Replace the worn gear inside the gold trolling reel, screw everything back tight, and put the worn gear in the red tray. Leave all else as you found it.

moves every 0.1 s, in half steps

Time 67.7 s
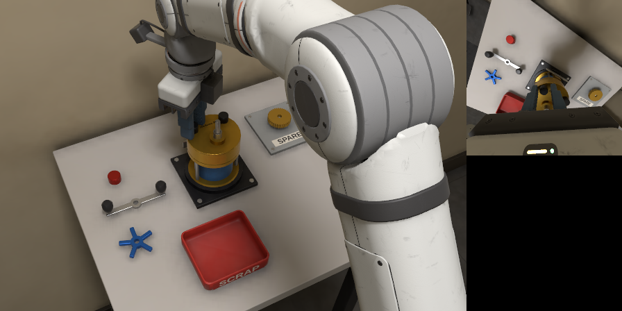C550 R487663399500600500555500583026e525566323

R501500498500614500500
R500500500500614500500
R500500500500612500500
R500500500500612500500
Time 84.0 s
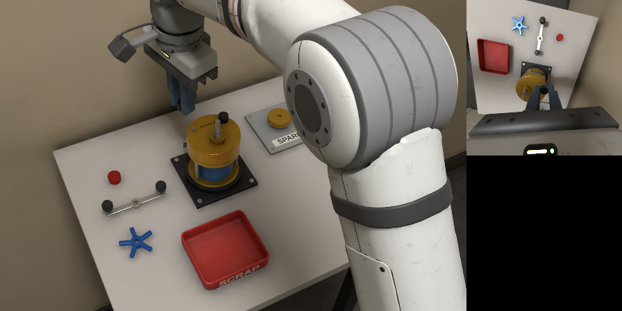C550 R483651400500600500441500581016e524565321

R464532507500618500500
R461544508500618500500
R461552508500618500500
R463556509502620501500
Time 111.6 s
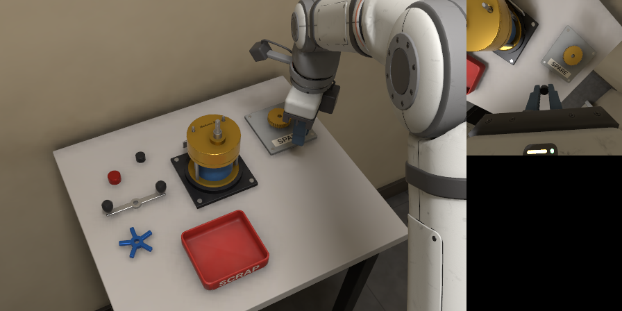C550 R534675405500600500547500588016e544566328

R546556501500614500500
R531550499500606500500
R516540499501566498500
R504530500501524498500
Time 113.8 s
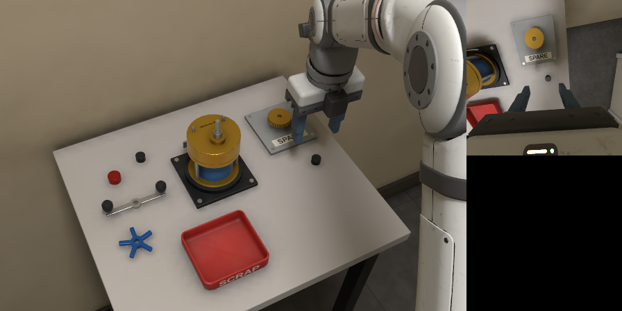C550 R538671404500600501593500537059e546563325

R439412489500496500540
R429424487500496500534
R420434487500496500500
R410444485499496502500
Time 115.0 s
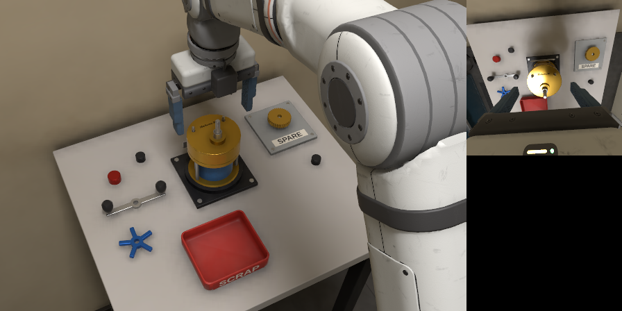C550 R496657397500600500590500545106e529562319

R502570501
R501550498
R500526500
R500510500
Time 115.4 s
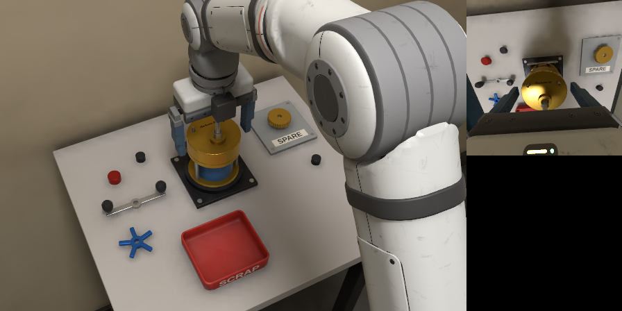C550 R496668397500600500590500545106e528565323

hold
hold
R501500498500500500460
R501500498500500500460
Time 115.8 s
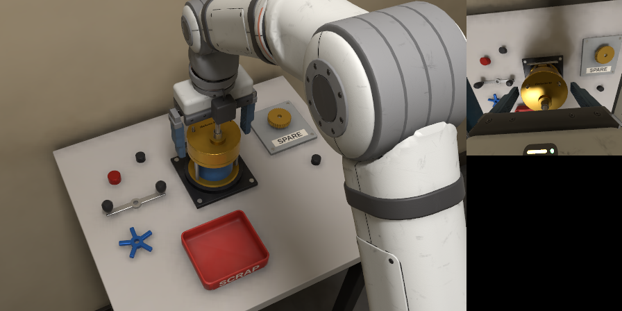C550 R496669397500600500590500545106e528565323

R500498500500500500460
hold
R500500500500500500460
R500500500500500500460
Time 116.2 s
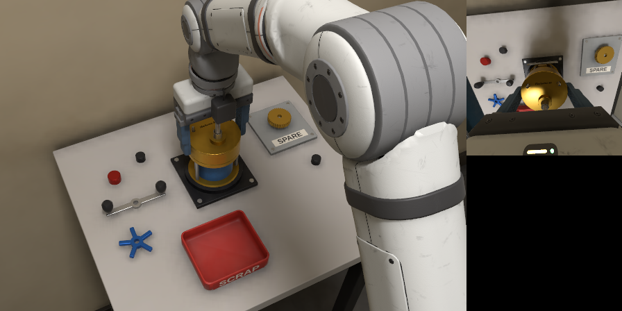C550 R496668397500600500590500545087e528565323

R500500500500500500490
R500500500500500500490
R500500500500500500490
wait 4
R501492498
R501480498
R500462500
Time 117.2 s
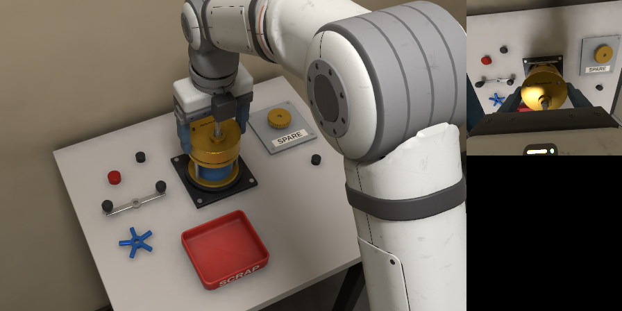C550 R496666397500600500590500545087e528564322

R500448500
R500444500
R500444500
R500446500
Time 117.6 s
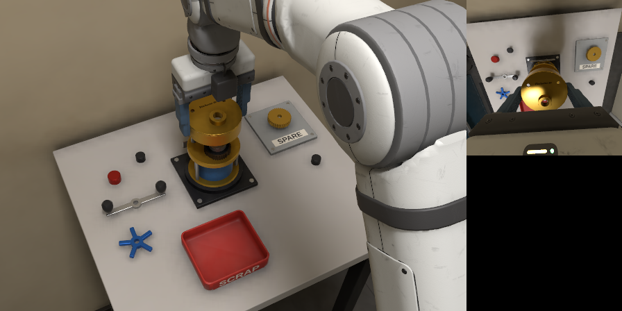C550 R496655397500600500590500545087e530562319

R503444499
R511440494
R526442486
R556472471
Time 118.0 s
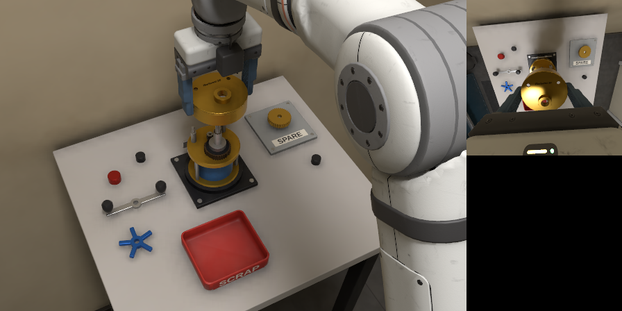C550 R498643396500600500589500545087e532558314

R581510458
R594546451
R594568451
R588582453
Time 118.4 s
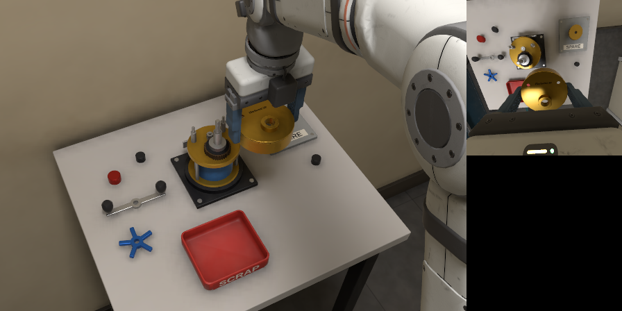C550 R514649387500600500589500545087e540553306

R585590456
R579596459
R571600462
R553596472
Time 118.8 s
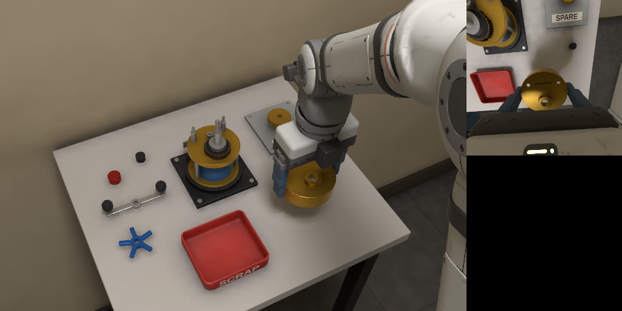C550 R534672377500600500590500545087e545553307

R533586480
R516562490
R506538496
R500522500
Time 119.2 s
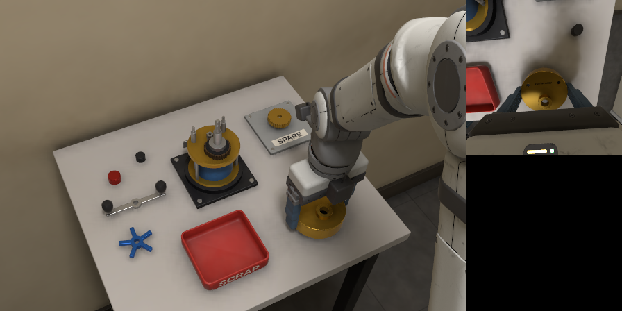C550 R538686374500600500590500545087e546557315

R499516502
R500508500
hold
hold
R500504500500502500516
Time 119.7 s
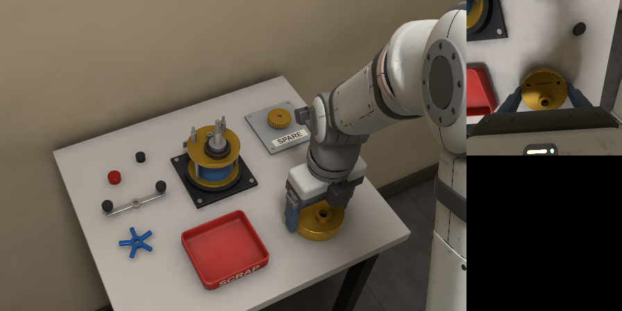C550 R538688374500600500590500545087e546558316

R500502500500500500519
R500500500500500500500
hold
hold
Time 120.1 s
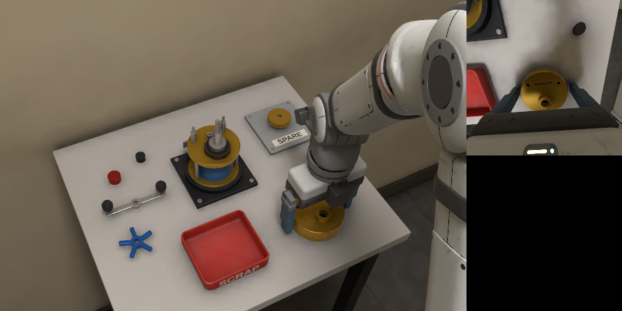C550 R538688374500600500590500544103e546558316

R500496500
R500480500
R500462500
R500452500
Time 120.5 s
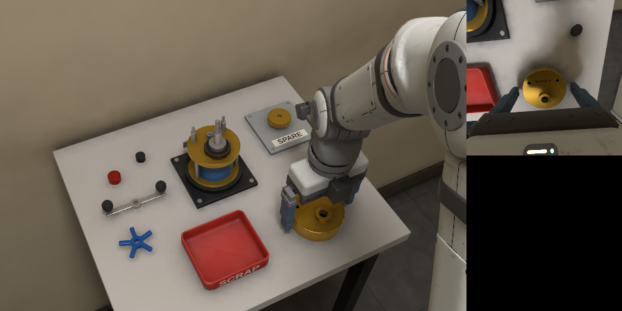C550 R538684374500600500590500544106e546556313

R497450501500500500460
R481444509500500500460
R458436518500500500460
R435430531500500500460
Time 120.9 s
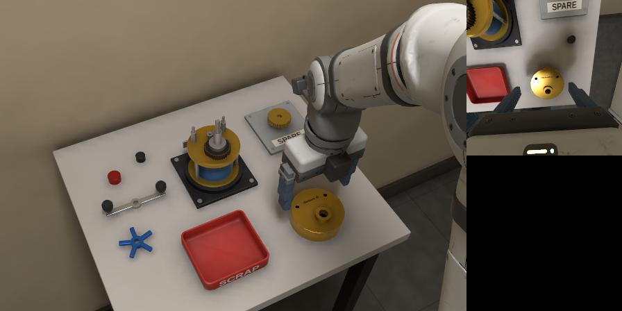C550 R534672376500600501590500544094e545553307

R418428539500500500461
R406430545
R402434545
R401442547
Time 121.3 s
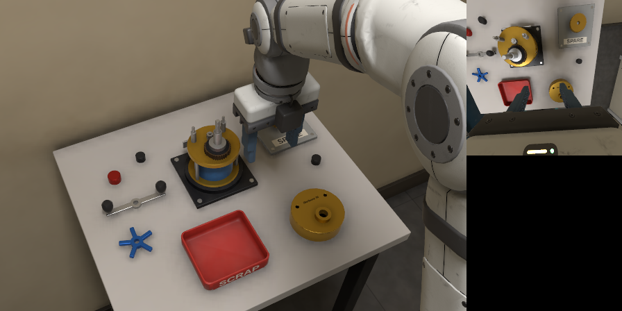C550 R515657386501600501590499544058e539554308

R405452544
R424474535499498502500
R446498526
R474524514
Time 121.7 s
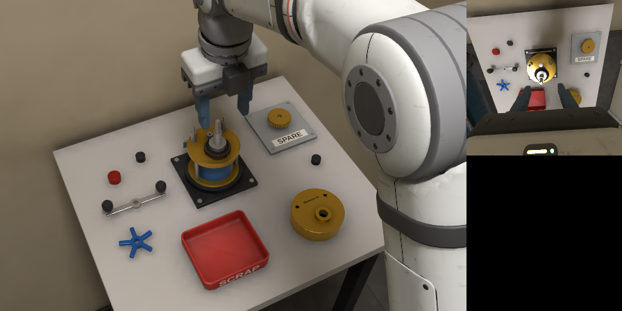C550 R500650393500600500589500545055e532559314

R491544505
R500552500
R501554498
R500554500
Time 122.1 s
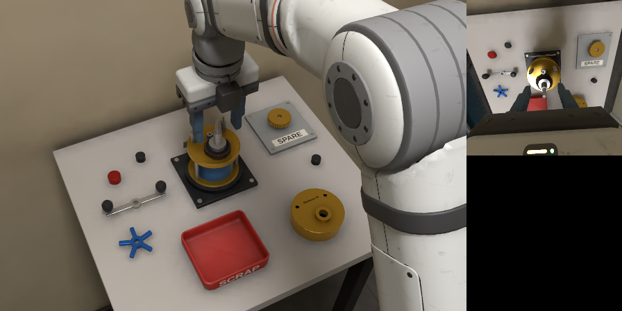C550 R497661394500600500589500545055e530561318

R500552500
R500538500
R501522498500500500460
R501510498500500500460
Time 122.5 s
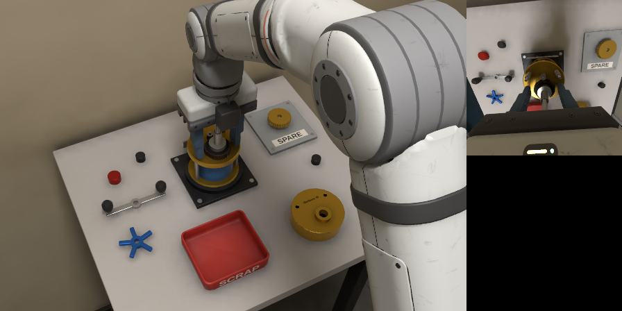C550 R497669394500600500589500545055e529564321

R502504501500500500460
R500500500500500500460
R500498500500500500460
R500498500500500500490
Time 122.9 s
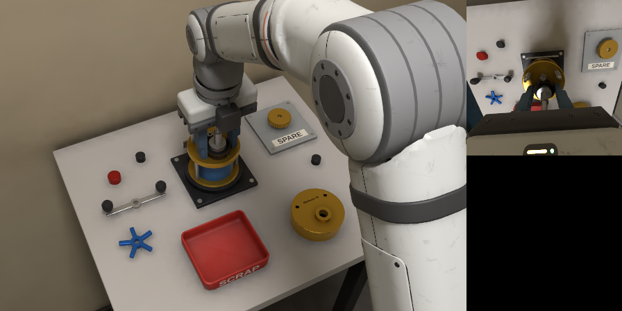C550 R497670394500600500589500545042e529564321

R500498500500500500490
R501498498500500500490
hold
R500498500
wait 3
R500488500
R500476500
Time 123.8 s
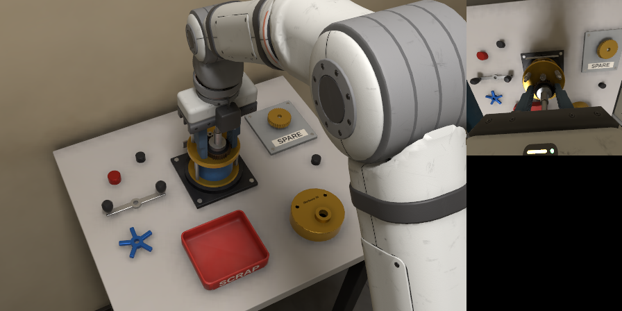C550 R497670394500600500589500545042e529564321

R501460498
R501448498
R500442500
R500440500
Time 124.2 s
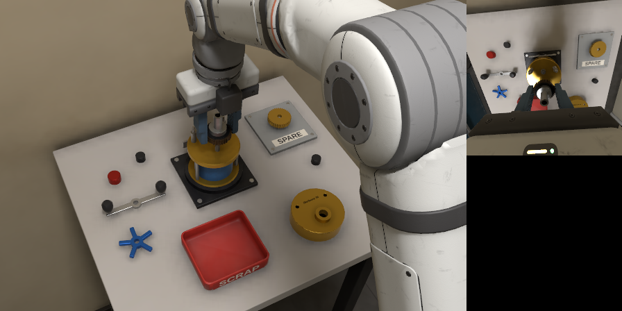C550 R497659394500600500589500545042e530561317

R500442500
R502442501
R512450499500490500500
R524460500500482500500
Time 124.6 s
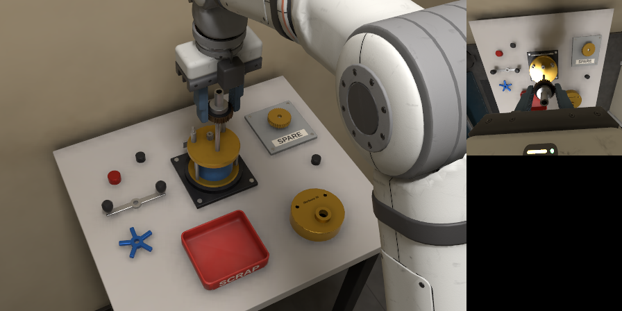C550 R498647394500600500588500548042e532558314

R545486499500478500500
R561518497500476500500
R572548498500476500500
R572566498500478500500
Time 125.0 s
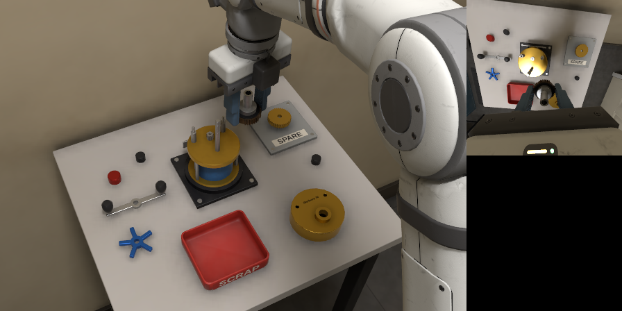C550 R510650394500600500579500562042e537557312

R567580498501478498500
R558586498501478498500
R549590499500478500500
R540594499500476500500
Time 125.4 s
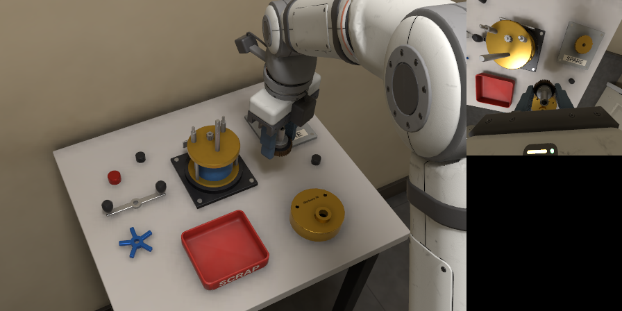C550 R523669393500600500567500574042e540559318

R527590499500476500500
R514580498500480500500
R505558498500488500500
R503536499
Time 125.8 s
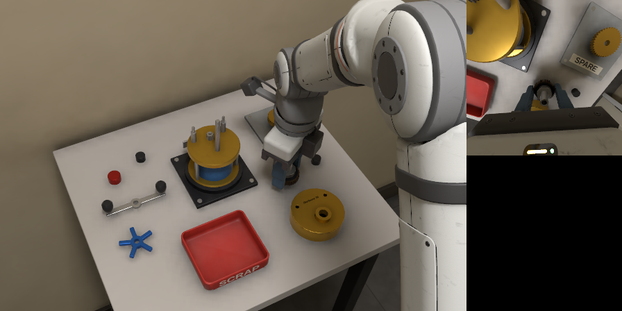C550 R527685393500600500556500583042e540565326

R500522500
R500516500
hold
hold
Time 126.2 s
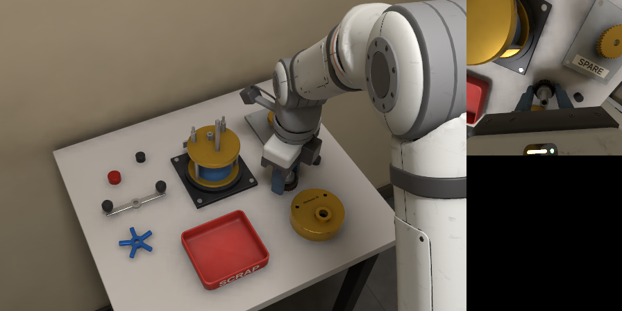C550 R527689393500600500556500583042e540566328

R500502500500500500510
R500500500500500500513
hold
R500498500
hold
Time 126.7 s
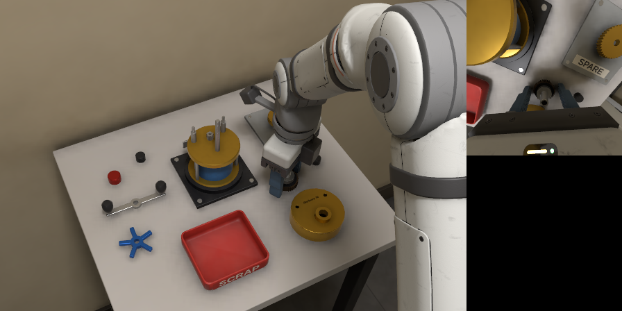C550 R527689393500600500556500583055e540566328

R500496500
R500480500
R500460500
R501450498
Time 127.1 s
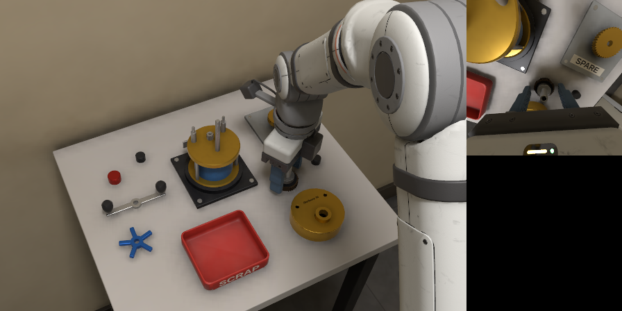C550 R527685393500600500556500583055e540564326

R499450502500502500500
R499444517500514500500
R498442537500528500500
R499454572500534500500
